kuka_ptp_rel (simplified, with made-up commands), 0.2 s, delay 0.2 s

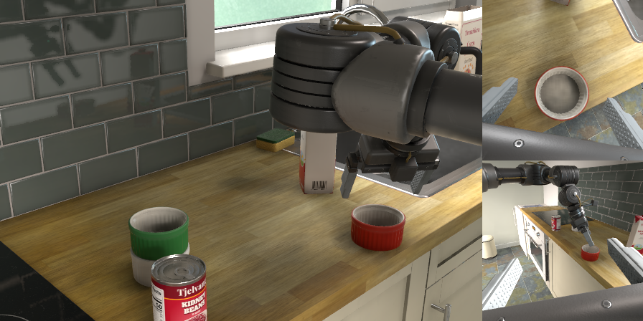R joints 39 33 -12 122 -66 20 -123, 454 -95 255, 2 100 -7, 97 0 26, 110. L joints 97 50 -96 112 -69 -21 -38, 595 306 103, 51 -6 -86, -12 -99 0, 110. Torso joints 680. Camera -231 764 508, 90 -24 -36, -26 -97 0

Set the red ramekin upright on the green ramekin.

R: PTP_REL {A1 0.02, A2 -0.01, A3 -0.03, A4 -0.14, A5 -0.02, A6 0.03, A7 -0.09}
L: PTP_REL {A1 -0.04, A2 -0.07, A3 -0.01, A4 -0.15, A5 0.04, A6 0.03, A7 -0.09}
